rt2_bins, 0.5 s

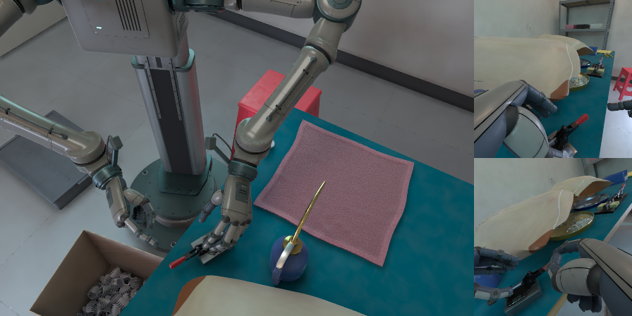R 507 161 827, -1 87 -49, 100 2 0, 0, tips 33 78 94, 29 111 115, 5 29 74, -8 26 68, -19 29 64. L 526 266 831, 36 -56 -75, -92 -36 -17, 58, tips 15 -11 123, 21 -84 123, 4 -85 123, -12 -84 120, -28 -84 106. Camera 855 377 1541, -60 -8 -80, -13 99 0

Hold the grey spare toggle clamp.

0 128 128 128 128 128 128 255 128 128 128 128 128 128 128 128 128 128 128 128 128 128 128 130 136 130 128 128 130 52 128 127 127 128 128 128 128 127 128 128 127 128 128 126 127
